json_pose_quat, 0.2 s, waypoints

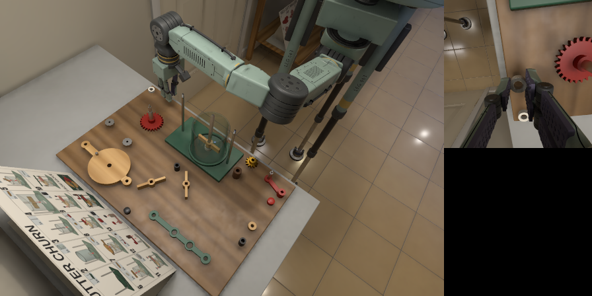R 462 -465 70, 0 -1 -100, 92 -39 1, 20. Base. Camera 1068 -128 807, -54 -11 -84, -36 93 11
{"arm": {"position": [0.462, -0.465, 0.070], "rotation": [0.005, 0.835, 0.551, -0.001], "gripper": 0.020}, "base": [0.000, 0.000, 0.000]}

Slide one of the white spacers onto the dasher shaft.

{"arm": {"position": [0.484, -0.394, 0.127], "rotation": [0.002, 0.832, 0.555, -0.001], "gripper": 0.011}}
